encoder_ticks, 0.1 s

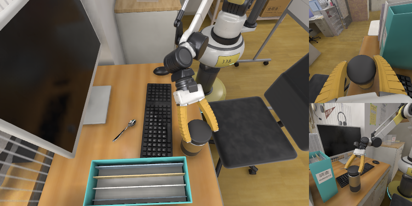R joints 48 44 132 50 64 110, 655 -417 183, 81 14 -57, 17 -99 0, 81. Torso joints 13. Camera 811 -596 664, -55 9 -83, 20 98 -2
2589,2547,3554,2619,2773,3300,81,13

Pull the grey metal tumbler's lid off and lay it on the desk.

2594,2541,3551,2620,2775,3298,71,13
